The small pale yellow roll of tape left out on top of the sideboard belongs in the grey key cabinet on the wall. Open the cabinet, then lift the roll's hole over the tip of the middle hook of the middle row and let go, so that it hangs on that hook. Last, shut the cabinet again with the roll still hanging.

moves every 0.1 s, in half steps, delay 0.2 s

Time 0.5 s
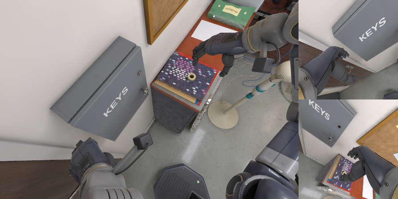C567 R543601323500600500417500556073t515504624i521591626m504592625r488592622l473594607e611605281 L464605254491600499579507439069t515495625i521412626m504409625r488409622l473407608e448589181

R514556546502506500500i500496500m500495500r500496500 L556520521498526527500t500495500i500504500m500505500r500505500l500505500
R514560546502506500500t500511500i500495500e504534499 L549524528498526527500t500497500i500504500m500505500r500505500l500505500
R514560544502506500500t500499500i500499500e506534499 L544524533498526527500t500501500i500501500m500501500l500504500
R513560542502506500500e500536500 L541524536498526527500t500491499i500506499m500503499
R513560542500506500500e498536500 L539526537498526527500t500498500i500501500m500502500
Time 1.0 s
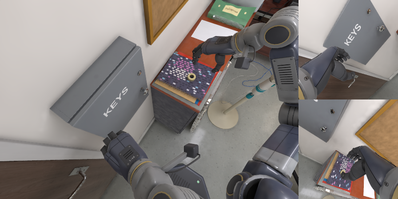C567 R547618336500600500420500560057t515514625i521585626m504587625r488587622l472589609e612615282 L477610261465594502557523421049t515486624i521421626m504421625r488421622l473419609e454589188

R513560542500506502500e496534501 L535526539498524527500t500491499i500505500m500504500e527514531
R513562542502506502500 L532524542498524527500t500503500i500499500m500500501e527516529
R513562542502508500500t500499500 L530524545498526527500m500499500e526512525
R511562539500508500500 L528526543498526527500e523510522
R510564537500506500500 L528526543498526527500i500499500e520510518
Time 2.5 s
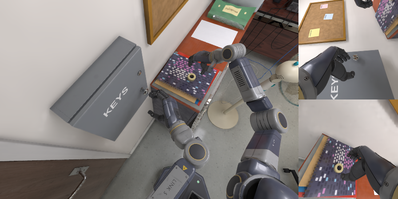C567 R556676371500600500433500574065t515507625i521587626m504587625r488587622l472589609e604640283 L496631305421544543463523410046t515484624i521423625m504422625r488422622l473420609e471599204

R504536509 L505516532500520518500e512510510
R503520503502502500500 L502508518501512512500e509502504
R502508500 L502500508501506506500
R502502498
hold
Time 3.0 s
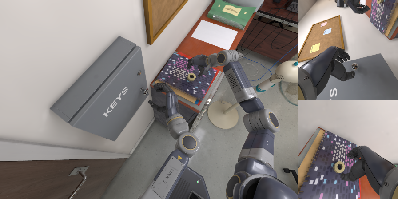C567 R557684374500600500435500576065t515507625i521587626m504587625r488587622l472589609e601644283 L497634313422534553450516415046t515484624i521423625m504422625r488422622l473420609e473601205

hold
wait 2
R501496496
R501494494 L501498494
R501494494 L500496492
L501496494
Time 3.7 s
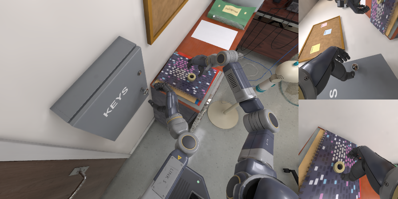C567 R556683374500600500435500576065t515507625i521587626m504587625r488587622l472589609e601644283 L497634313422534553450516415046t515484624i521423625m504422625r488422622l473420609e473601205

hold
hold
R500508498 L494502501
R498522498 L485506507
R497544497 L473510516
R497556497 L468514521
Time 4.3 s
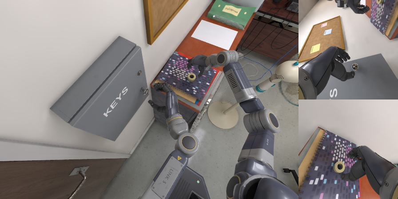C567 R556685374500600500435500576065t515507625i521587626m504587625r488587622l472589609e600645283 L496635313422534553450517415046t515484624i521423625m504422625r488422622l473420609e472602205

R499552496e489518496 L469514517
R502538498e492510500 L476508511
R501524496e492508500 L483504508
R501516496e492506502 L491504504
R501508496 L496502499
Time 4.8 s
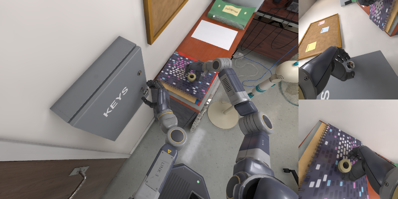C567 R556698374500600500435500576065t515507625i521587626m504587625r488587622l472589609e598650282 L488638318422534553450516415046t515484624i521423625m504422625r488422622l473420609e472605205

L499500496
hold
hold
Rt500508500i500493500m500492500r500492500l500493500 Lt500492500i500508500m500508500r500508500l500509500
Rt500511500i500489500m500488500r500488500l500490500 Lt500488500i500512500m500512500r500512500l500513500
Rt500511500i500489500m500488500r500488500l500491499 Lt500489500i500512500m500512500r500512500l500512500
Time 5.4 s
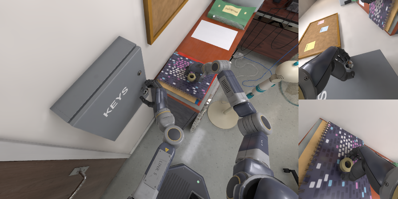C567 R556700374500600500435500576064t515507625i521586626m504586625r488587622l473588609e598650281 L487639319422534553450516415045t515484624i521424625m504423625r488422622l473420609e471605205

Rt500510500i500490500m500495500l500491499 Lt500491500i500505500m500505500r500505500l500505500
Rt500499500i500498500m500499500r500494500l500495500 Lt500493499i500504499m500501499r500503500l500503500
Rt501516497i500491498m500496499l500496500 L499498496t502476492i499512496m500506497r500502500
Rt503533490i499482495m500491497 Lt504461482i499521492m500511495
Rt505545483i499475493m500487496 Lt505459480i499524491m501512495
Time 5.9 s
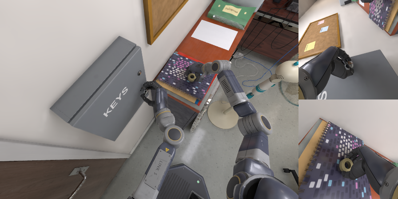C567 R556700374500600500435500576045t515515625i521576626m504575626r488572622l473574609e598650281 L487639319422534553450517415028t515475625i521432626m504431626r488435622l472434609e471605205

R500492498 L505496495500502500500t505458480i499527490m501515495r500502500l500502500
R499480496t504543483i499471492m501483495r500497500l500497500 L512496489500506500500t505460480r500503500l500503500
R496458491502500502500t503539485i499472492m501483495 L518496482500510500500
R492436483505498503500t502531490i499477494m501486496 L527496474500514500500t505461481i498527490
R483420471511494506500t501524494i499481496m501488497 L537496461500522502500t504463483i498526491e474484483
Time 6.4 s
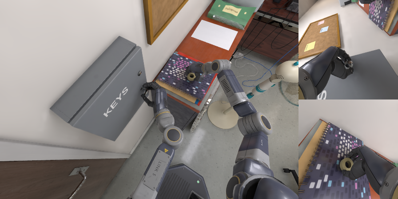C567 R555697374500600500435500576041t516520624i522576626m503576626r488569622l473571609e599649281 L488639318424535555448516416024t515471624i522432626m504432626r488439622l472437609e469604204

R474412455521488510500t501522495i499483497e534504470 L547496445500530502500t504465484i499525491m501514495e461480474
R465416444525486513500m501489497e533514462 L550496432500534500500t504466485i499524491m501513495e451484466
R460424441528484514500t501526493i498483496e524524460 L549498426500536500500t503468486i498523492m501512495e448490460
R457434442530482514500t502529492i498482496e506544460 L541498425500538500500t503469488i498522493m500511496e447494454
R455442444530482514500t502532491i499481496m501489497e479568460 L534498423500538500500i499521493e446498448
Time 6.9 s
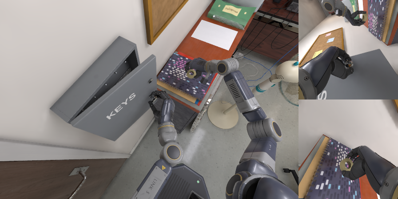C567 R548675364491598517429482568042t515518624i522575626m504575625r488567622l473570609e608652272 L499639306440535572428516432024t516472624i522432626m504433626r488440622l472438609e457600195

R457448446528484514500t502535489i499479495m501488497e458576460 L529498420500538500500e445502445
R461454445528484514500e450572460 L525498417500538500500t503469488m501510496e446508440
R463458445530482514500t502531491i499480495e446568461 L520498414502538500500e447514434
R463460445530484514500t502525494i499483496m501489497e442562461 L513498411502538500500e447520426
R461462445530484514500t502528493i499482496e438554462 L507496412500538500500t503468487e450526421
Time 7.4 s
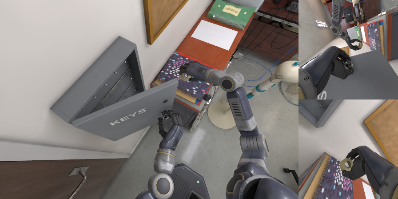C567 R536660350474587541424455547041t515519624i521575626m504575626r488567622l473570609e598672260 L508639285469534589409516462025t515473624i521433626m503433626r488440622l472438609e442601179

R460466447530482514500t502526493i499483496e437548463 L502496414500538500500
R460468449528482516500e437542463 L495498413500538500500
R462468447528484516500t501521495i498486497m501491497e438536462 L491498414500538500500
R462470447530484514500t501522495e449528462 L485496415500538500500
R460470447530482514500t501523495i499485497 L479496414500538500500
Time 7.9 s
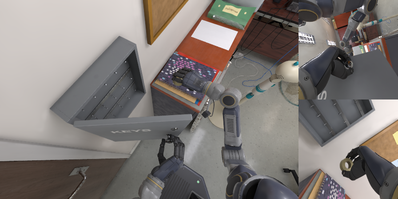C567 R524650336454568558427435518042t515518624i522575626m504575626r488567622l473570609e580685249 L509639262502535594401516496025t515473624i521433626m504433626r488440622l472438609e431609155

R459470445530482514500t502525494i499484497 L474498420502538500500
R459472444530484514500t502526494m500491498 L472498428502534500500
R457472444530484514500t502529492i499483496m500490497 L477496442500528500500
R455472442530482514500t502528493 L485496460500520498500
R452472441530482514500t502529492i499482496m501489497 L495498479500510498500
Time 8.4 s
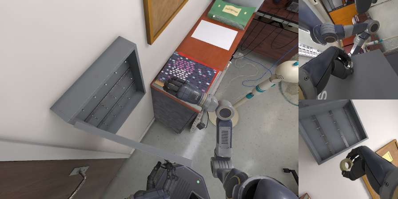C567 R511641322437542565436425487042t515518624i521575626m504575625r488567622l473570609e571689238 L503639242533534588406516529025t515473624i521433626m504434626r488440622l472438609e428615136

R450474439530484514500t502527493i499483496m501490497 L502496489500504500500
R445472434530484514500
R439470429530484514500
R439472429525484513500 Lt503467487i499521493m501510496
R440474433521486512500
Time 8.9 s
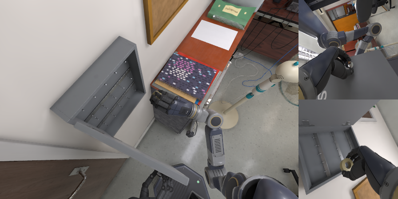C567 R495633305423515562450425456042t515518624i521575625m504574625r488567622l473570609e565691230 L501639238539534586408516535025t515473624i521433626m504434625r488440622l472438609e429616135

R453480447516492509500
R469486464
R485492479
hold
R503498497500498500500
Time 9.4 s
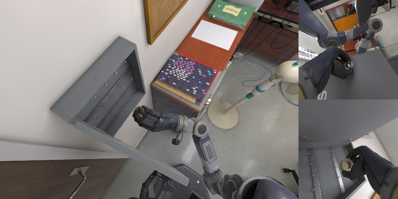C567 R482627291418500557460429442042t515518624i521575625m504574625r488567622l473570609e564691227 L501639238539534586408516535025t515473624i521433626m504434625r488440622l472438609e429616135

hold
hold
hold
hold
R506500499
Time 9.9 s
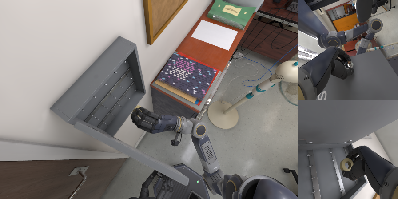C567 R482627291417500556460429442042t515518624i521575625m504574625r488567622l473570609e565691227 L501639238539535586408516535025t515473624i521433626m504434625r488440622l472438609e428616135

hold
hold
hold
R495498503
R482500510
R466500522
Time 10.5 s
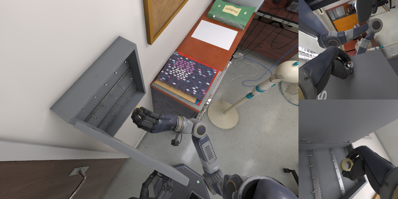C567 R481627291417500556460429442042t515518624i521575625m504574625r488567622l473570609e565691228 L501639238539534586408516535025t515473624i521433626m504434625r488440622l472438609e428616135

R452502531e515490570
R443502537t502529492i499482496m501489497e514486581
R445500539t502532491i499480496m501488497
R454498531t503536489i498479495
R464498522t503537488i498478494m501487496
